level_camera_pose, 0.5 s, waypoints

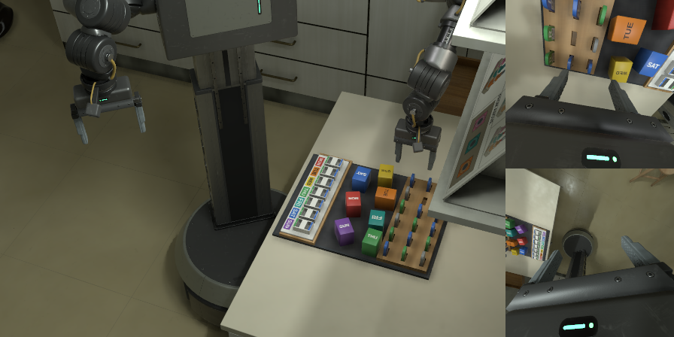R -368 1085 1187, 0 100 0, -98 0 -22, 110. L 327 1495 1457, 0 100 0, -92 0 39, 76. Base. Camera 1606, -5 71 70, 100 7 0
R408771547500600500402500478110 L582874614500600500408500539076 B500500500

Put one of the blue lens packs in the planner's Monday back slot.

L582880614500600500408500539016 B500500499
